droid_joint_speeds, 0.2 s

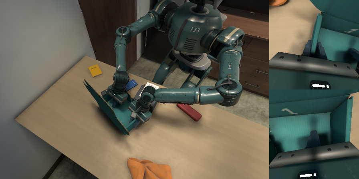R joints 84 6 -93 59 -109 72 46, 616 -16 17, 33 0 -94, 17 -98 6, 0. L joints 94 30 -108 84 -108 60 65, 606 147 32, 44 -1 -90, 4 -100 3, 21. Torso joints 308. Base. Camera 780 377 734, -37 -46 -81, -77 64 -1

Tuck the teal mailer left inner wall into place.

[-0.02, -0.02, 0.00, -0.06, 0.00, -0.02, -0.03, 1.00, -0.08, -0.05, -0.08, -0.08, -0.04, -0.12, 0.03, 1.00, 0.008, 0.000, 0.000, 0.00]
